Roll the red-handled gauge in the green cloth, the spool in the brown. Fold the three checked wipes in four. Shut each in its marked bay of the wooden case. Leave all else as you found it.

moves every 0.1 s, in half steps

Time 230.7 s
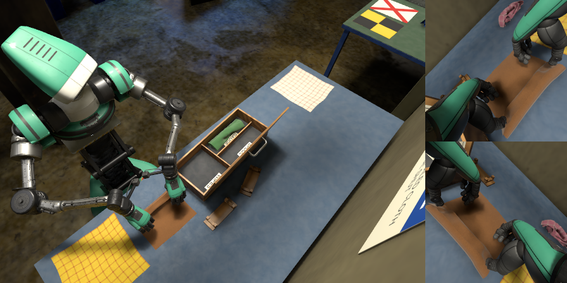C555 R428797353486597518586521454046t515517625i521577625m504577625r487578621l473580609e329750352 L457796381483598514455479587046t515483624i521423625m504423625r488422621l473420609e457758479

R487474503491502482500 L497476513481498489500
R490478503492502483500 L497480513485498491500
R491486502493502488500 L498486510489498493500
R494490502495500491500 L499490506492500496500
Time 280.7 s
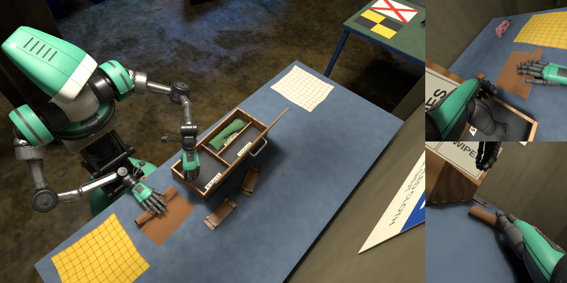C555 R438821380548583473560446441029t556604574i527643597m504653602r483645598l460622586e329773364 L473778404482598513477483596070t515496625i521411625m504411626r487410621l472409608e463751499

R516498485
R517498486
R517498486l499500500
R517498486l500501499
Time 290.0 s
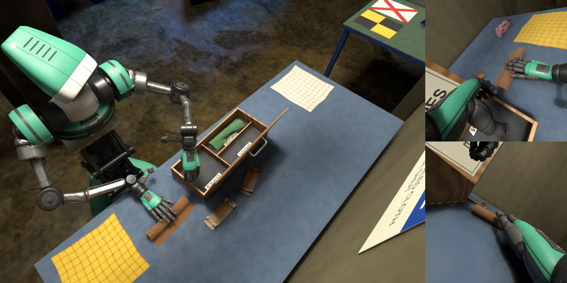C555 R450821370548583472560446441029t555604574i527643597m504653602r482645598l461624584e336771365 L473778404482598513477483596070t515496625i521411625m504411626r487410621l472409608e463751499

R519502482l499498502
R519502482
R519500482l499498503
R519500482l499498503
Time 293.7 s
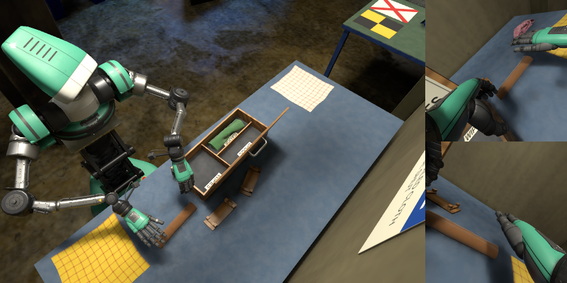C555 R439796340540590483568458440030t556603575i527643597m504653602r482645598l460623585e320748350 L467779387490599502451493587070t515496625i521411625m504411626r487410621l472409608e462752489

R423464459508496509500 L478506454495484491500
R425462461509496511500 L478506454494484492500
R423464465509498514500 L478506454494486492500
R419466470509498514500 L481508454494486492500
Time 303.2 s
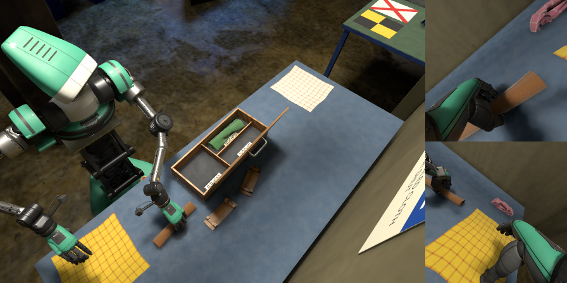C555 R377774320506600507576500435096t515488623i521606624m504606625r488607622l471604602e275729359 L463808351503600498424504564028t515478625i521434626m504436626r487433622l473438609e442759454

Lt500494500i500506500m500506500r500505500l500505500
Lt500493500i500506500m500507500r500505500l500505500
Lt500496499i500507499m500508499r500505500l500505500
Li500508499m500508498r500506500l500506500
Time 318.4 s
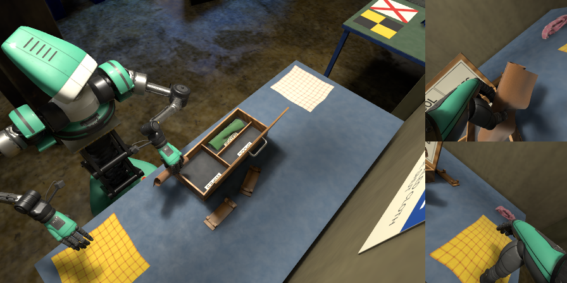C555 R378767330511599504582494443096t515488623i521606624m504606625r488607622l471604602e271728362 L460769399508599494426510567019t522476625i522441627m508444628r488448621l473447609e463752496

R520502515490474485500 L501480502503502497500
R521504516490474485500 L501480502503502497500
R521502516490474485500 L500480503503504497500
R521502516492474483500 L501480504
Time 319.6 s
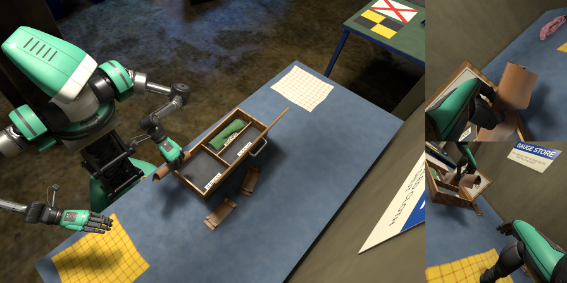C555 R392769339541591499591459496096t515488623i521606624m504606625r488607622l471604602e270730362 L462761400512599497430510571019t522476625i522441627m509444628r488447621l473447609e464748494

R505500506497490493500 L500490503
hold
L498494501
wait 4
R500498503
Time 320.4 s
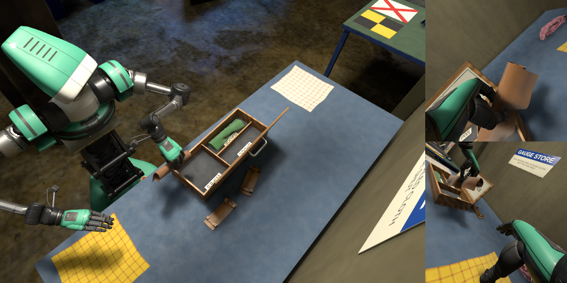C555 R393769339543591500590457499096t515488623i521606624m504606625r488607622l471604602e271730362 L462760400512599498431510571019t522476625i522441627m509444628r488447621l473447609e464747494

hold
hold
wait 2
B500505500
B500515500
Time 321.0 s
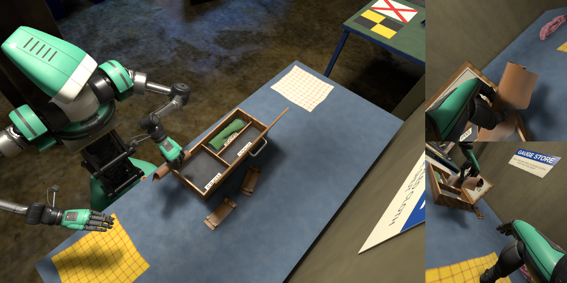C555 R393769339543590500590457499096t515488623i521606624m504606625r488607622l471604602e271730362 L462760401512599498431510571019t522476625i522441627m509444628r488447621l473447609e464747495

B501529500
R505496509 B502540499
B502550499
B501557499
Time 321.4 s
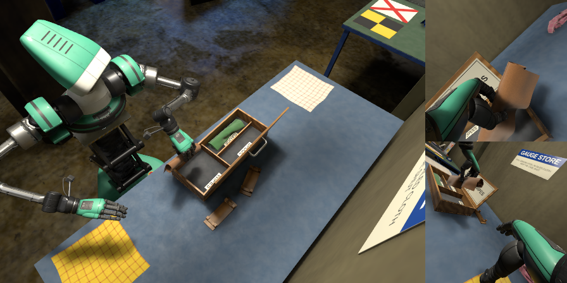C555 R406769352543590500590457499096t515488623i521606624m504606625r488607622l471604602e282730373 L476760413512599498431510571018t522476625i522441627m509445628r488447621l473447609e475747505

B501560500
B502560499
B502557499
B502552499
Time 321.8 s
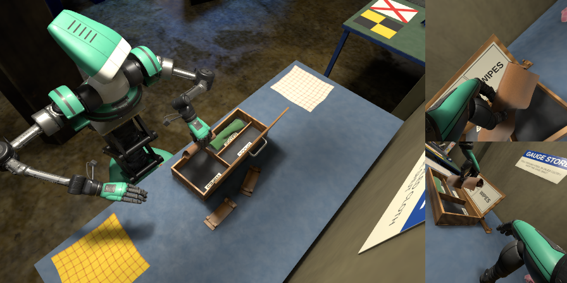C555 R423769369542591499591458499096t515488623i521606624m504606625r488607622l471604602e299730390 L493760430512599497431510572018t522476625i522441627m508445628r487447621l473447609e493747521

B501543500
B501532500
B500518500
hold
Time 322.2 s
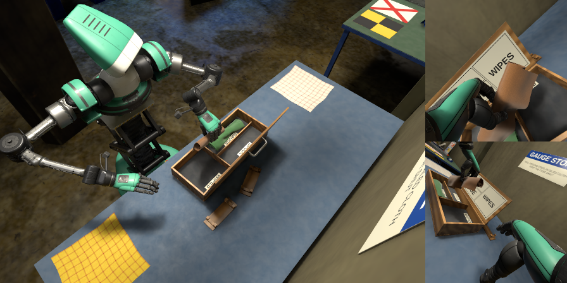C555 R432769377542591499591458499096t515488623i521606624m504606625r488607622l471604602e309730399 L502760438511599497431510572019t522476625i522441627m509444628r488447621l473447609e503747531

B500501500
B500501500
B500502500
B500503500
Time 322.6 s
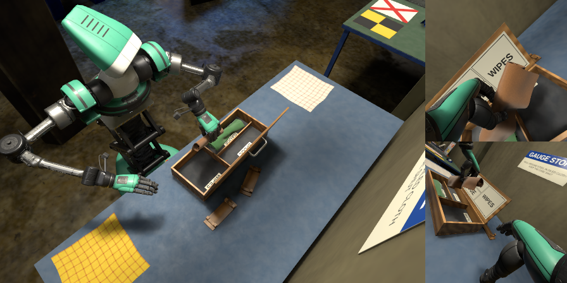C555 R432769376543590500590457499096t515488623i521606624m504606625r488607622l471604602e310730399 L501760437512599498431510572018t522476625i522441627m509444628r488448621l473447609e503747531

B501504500
B500504500
B500504500
R497500500 B500505500
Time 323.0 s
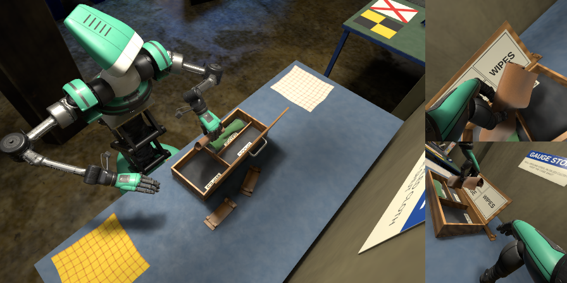C555 R433769378543590500590457499096t515488623i521606624m504606625r488607622l471604602e311730401 L503760438512599498431510572018t522476625i522441627m509444628r488448621l473447609e505747532

B501507500
B500507500
B500508500
B500508500
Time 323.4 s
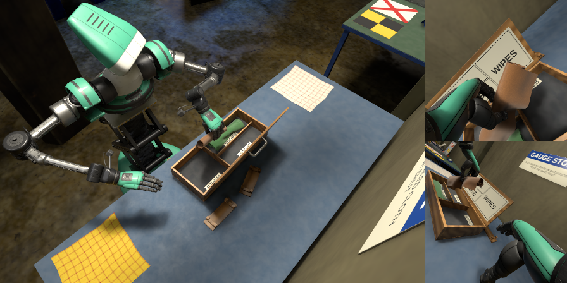C555 R435769380543591500590457499096t515488623i521606624m504606625r488607622l471604602e313730403 L505760441512599497431510572018t522476625i522441627m509444628r488448621l473447609e507747534

B500509500
B500509500
B501510500
B501510499
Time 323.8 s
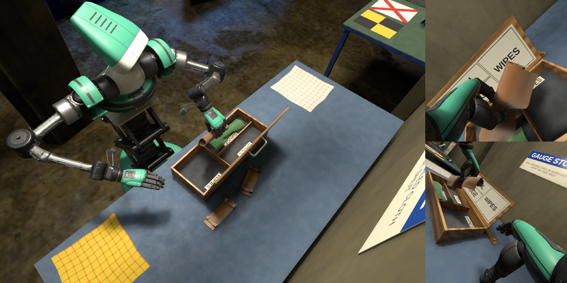C555 R438769382543590500590457499096t515488623i521606624m504606625r488607622l471604602e316730405 L508760443512599497431510572018t522476625i522441627m509444628r488448621l473447609e510747537

B500510499
B500510500
B500511500
B500511500
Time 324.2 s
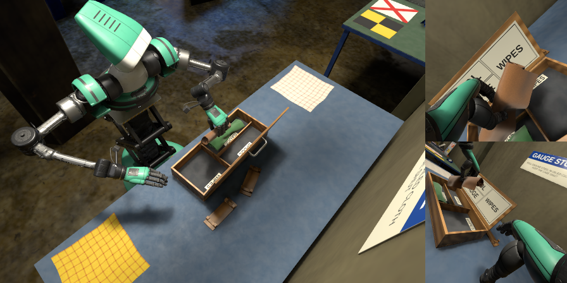C555 R441769385543590500590457498096t515488623i521606624m504606625r488607622l471604602e319730408 L511760446512599497431510572018t522476625i522441627m509444628r488448621l473447609e513747539

B500512500
B501512500
B501512500
B500511500
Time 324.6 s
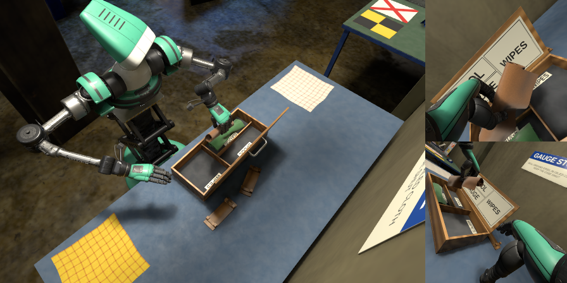C555 R445769388542591500591458499096t515488623i521606624m504606625r488607622l471604602e322730411 L515760449512599497431510572018t522476625i522441627m509444628r488448621l473447609e516747543

B500511500
B500511500
B501512500
B500512500
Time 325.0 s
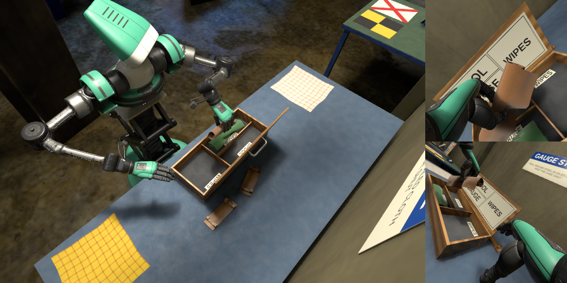C555 R448769392543590499590457498096t515488623i521606624m504606625r488607622l471604602e326730415 L518760452512599497431510572018t522476625i522441627m509444628r488448621l473447609e520747546

B501511500
B500510500
B500510499
B500510499
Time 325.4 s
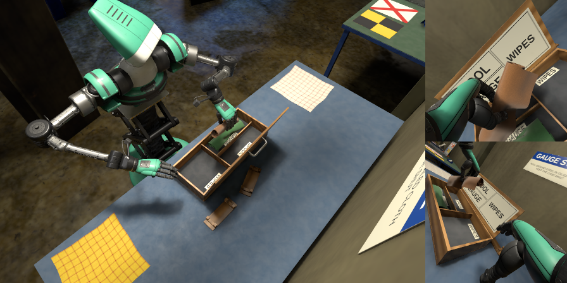C555 R451769395543591499590457498096t515488623i521606624m504606625r488607622l471604602e329730418 L521760455512599497431510572018t522476625i522441627m509444628r488448621l473447609e523747549

B501510500
B500509500
B500509500
B500508500
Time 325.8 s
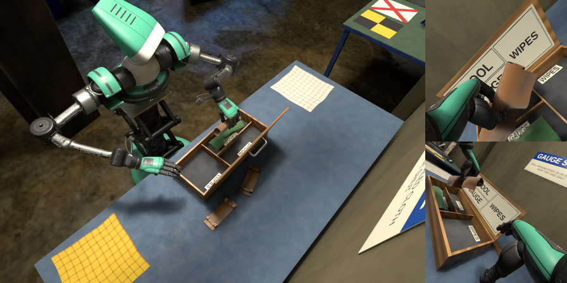C555 R454769397543591499590457498096t515488623i521606624m504606625r488607622l471604602e332730420 L524760458512599497431510572018t522476625i522441627m509444628r488448621l473447609e526747551

B501508500
B500507500
B500506500
B500505500
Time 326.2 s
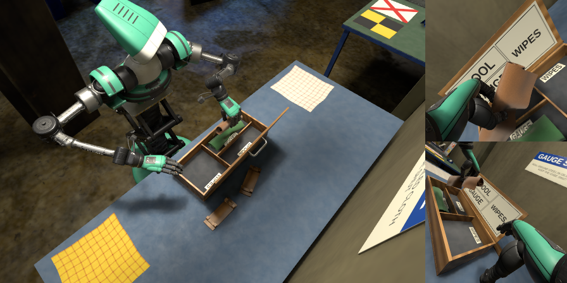C555 R456769399542591499591458498096t515488623i521606624m504606625r488607622l471604602e334730422 L526760460512599497431510572018t522476625i522441627m509444628r488448621l473447609e528747553

B501505500
B500505500
B500504500
B500503500
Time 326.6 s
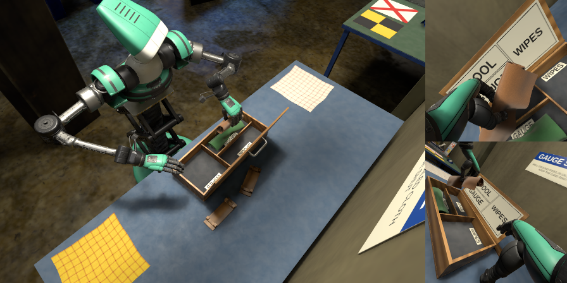C555 R457769400542591499591458498096t515488623i521606624m504606625r488607622l471604602e335730424 L527760461512599497431510572018t522476625i522441627m509444628r488448621l473447609e529747555

hold
B500501500
hold
hold
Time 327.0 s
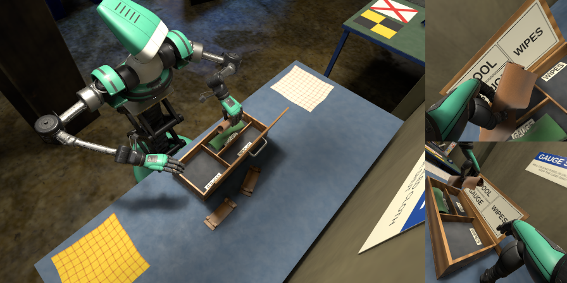C555 R457769400543590499590457498096t515488623i521606624m504606625r488607622l471604602e336730424 L527760461512599497431510572018t522476625i522441627m509444628r488448621l473447609e530747555

hold
hold
hold
hold
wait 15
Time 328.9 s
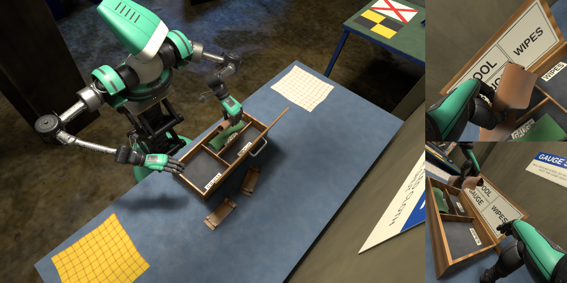C555 R457769400543591499590457498096t515488623i521606624m504606625r488607622l471604602e336730424 L527760461512599497431510572018t522476625i522441627m509444628r488448621l473447609e530747555

hold
hold
hold
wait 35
L501496502502500499500
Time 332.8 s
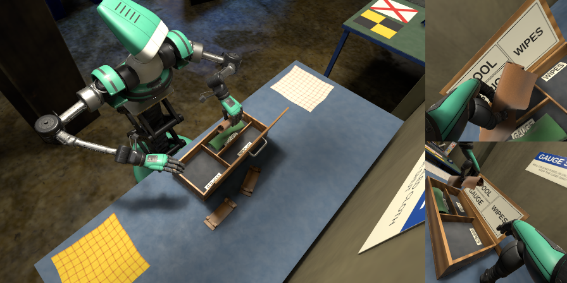C555 R457769400543591499590457498096t515488623i521606624m504606625r488607622l471604602e336730424 L527760461512599497431510572018t522476625i522441627m509444628r488448621l473447609e530747555

L506500501502500496500
L510506500503502495500
L516512500504502492500
L520518499504502489500
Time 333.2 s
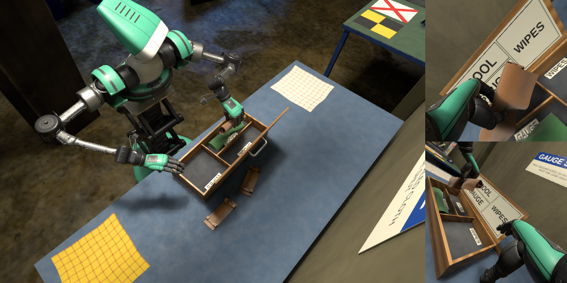C555 R457769400543591499590457498096t515488623i521606624m504606625r488607622l471604602e336730424 L530763461516599500432512573018t522476625i522441627m509444628r488448621l473447609e530748555

L524520498504502489500
L524520498506504488500
L524520498504504486500
L522522498504502486500
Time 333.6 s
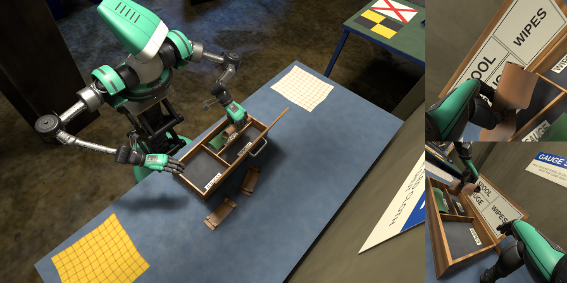C555 R457769400543591499590457498096t515488623i521606624m504606625r488607622l471604602e336730424 L536768461525597502435515575018t522476625i522441627m509444628r488448621l473447609e529749557

L520524496506502488500
L519526495506502488500
L517526496506504488500
L516526495506504488500
